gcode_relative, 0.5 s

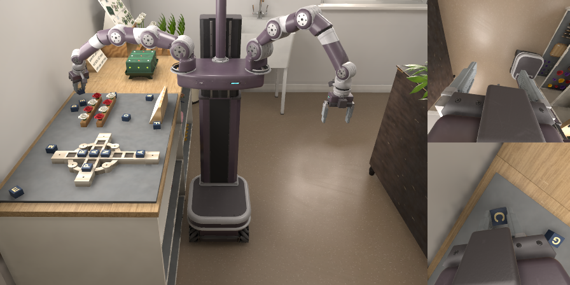R -87 -797 83, -29 -25 -92, -71 71 3, 35. L 397 502 161, 0 0 -100, 0 -100 0, 94. Base. Camera 1763 -27 932, -84 0 -55, -1 100 0

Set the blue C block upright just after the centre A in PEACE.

T1 G91 G1 X118.2 Y53.6 Z36.3 A9.8 B-4.1 C27.8 S0.1
T2 G91 G1 X0.3 Y0.4 Z-0.3
